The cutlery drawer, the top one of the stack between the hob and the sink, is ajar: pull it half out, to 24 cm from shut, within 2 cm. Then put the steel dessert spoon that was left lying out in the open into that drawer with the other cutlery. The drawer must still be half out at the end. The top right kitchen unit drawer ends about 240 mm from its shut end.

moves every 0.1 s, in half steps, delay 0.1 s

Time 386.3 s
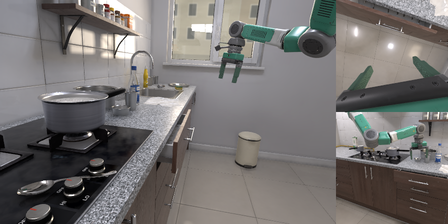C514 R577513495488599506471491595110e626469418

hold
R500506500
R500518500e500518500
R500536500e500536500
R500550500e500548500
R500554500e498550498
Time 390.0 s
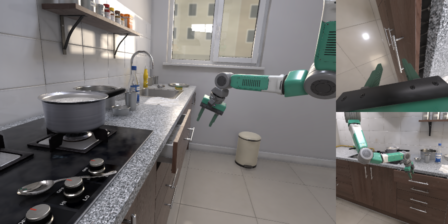C514 R550565480471592527408466519054e625501401

R500500500
hold
R494508507500500500474
R488520520
R476538534
R469550549
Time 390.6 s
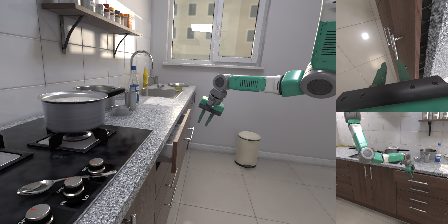C514 R548568483471592526408466518028e623501403

R464560552
R465560548
R472558537
R478552526e454490533
R484546517e462490525
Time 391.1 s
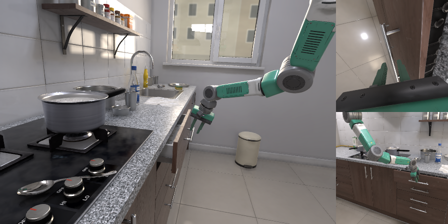C514 R540582494471592526408466518028e609499414

R489540514
R492526509
hold
hold
hold
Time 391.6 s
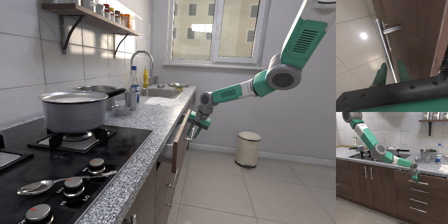C514 R538589496471592526408466519028e602497418

R500500500502500500472
hold
hold
hold
R506500499
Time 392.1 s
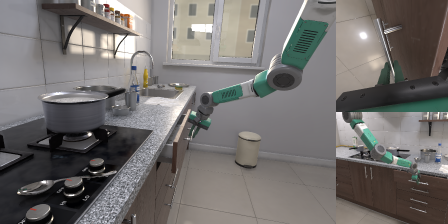C514 R538589496471592527408466518012e602497418

R521500496
R545502491
R568502486
R581502483e554510467
R588502482e557508465
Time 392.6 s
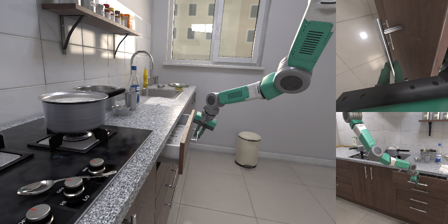C514 R547589494471592528408465518012e608499414

R590502482e555506463
R592502481
R588502482
R581502483
R566502486498500498500
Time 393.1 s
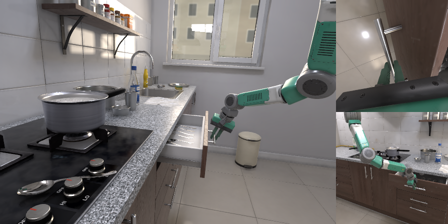C514 R568589490471592528408465518012e621501404

R552502488
R534502493e518496494
hold
hold
hold
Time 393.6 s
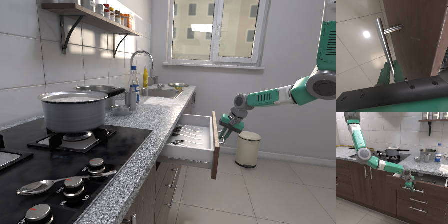C514 R577589488471592527408466518012e626501399

R502502498498500500515
hold
R500500500500500500500
hold
R500496498
R508478493
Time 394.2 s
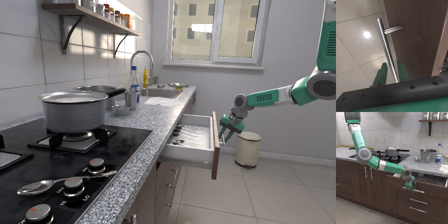C514 R578589488471592527408466519027e626501399

R513452486
R510424482498504502500
R499402477493508503500e540488474
R483394476491510502500e532486484
R471392473491512504500e522490492
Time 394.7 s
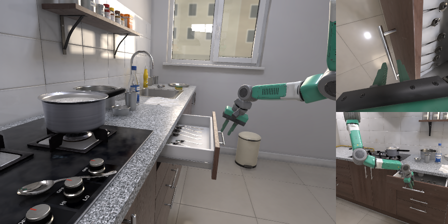C514 R579575485471592526409465522027e633500394

R451406463489514506500e506500493
R437420452487516505500e493508494
R421442440489516504500e479516492
R412460432489516504500e470522489
R409472427489514504500
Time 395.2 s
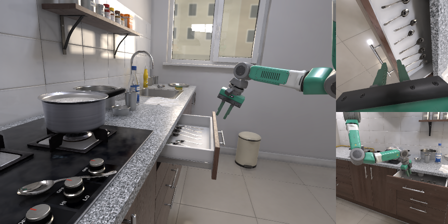C514 R567553474471593522413465536027e634501391

R409474429489514504500
R411476428489514504500
R410478424489514504500
R412478422489514502500
R415478420489514502500e451522490
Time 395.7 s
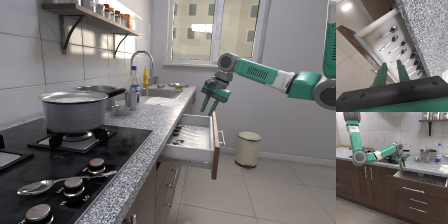C514 R544547456471594517420466549027e623507387

R417480417489514502500
R422482416489514502500
R421484412489514504500
R425484412489514502500
R427486409489514502500
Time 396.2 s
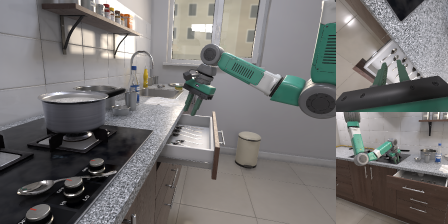C514 R524542435471595512428470562027e610513383

R428486407489514502500
R432488406489514502500
R431486403489514502503
R430488405489516502500
R432488406492516500503
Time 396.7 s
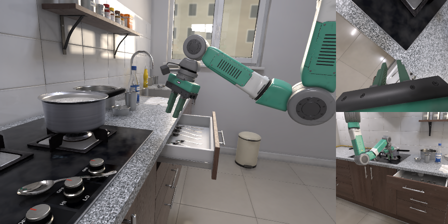C514 R506538412471595507437475573030e597516377

R433490404490514500500
R433488402489514502505
R435488404489514502500
R435490402490514500506
R435490402490514500500
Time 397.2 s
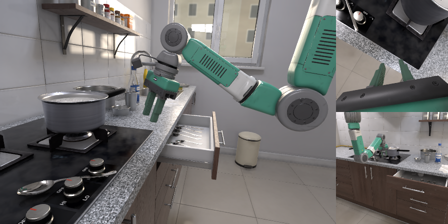C514 R489535388470595503447481583038e581518366

R435490402491514502507
R435490402491514502500e445482421
R437490401490514500508e444474406
R438490399490514500500e446466399
R437492401490516500506e451460404
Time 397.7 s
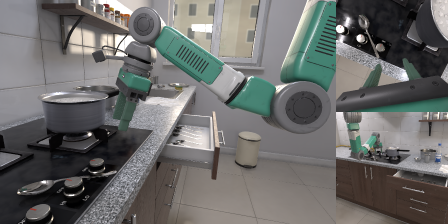C514 R473533363470595498458489590059e567514347

R440492406490514500500e456454409
R443492412492514500503e460452418
R457492432494510501500e472460439
R471494453496506501500e481470457
R485498476
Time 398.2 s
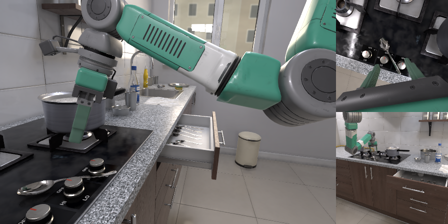C514 R459531341470595494469497595068e556503325

R494500489500502500500
R500500500
hold
hold
R493522496498504500494
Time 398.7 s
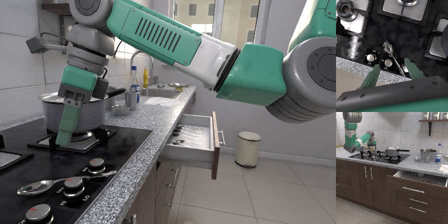C514 R457531338470595494471497596068e555501322

R486544491498508500486
R477568483496510499500
R474578480496510499500e497500505
R475576484498510502500e494502509
R477568491e492500509
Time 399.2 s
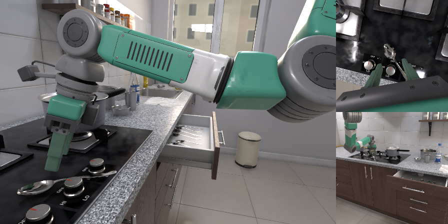C514 R452545334471595493477500597054e554500322

R481556494e490500508
R484546497500500500497
R487530501500500500497
R488514510498500500497
R484504519
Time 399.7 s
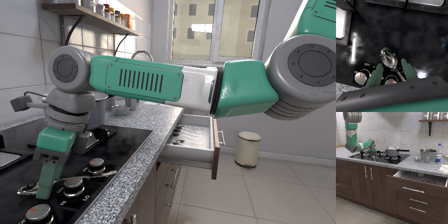C514 R448556334470595494479500598050e551500324

R478502528
R473500533
R475498531
R495498525502500500497
R517500516
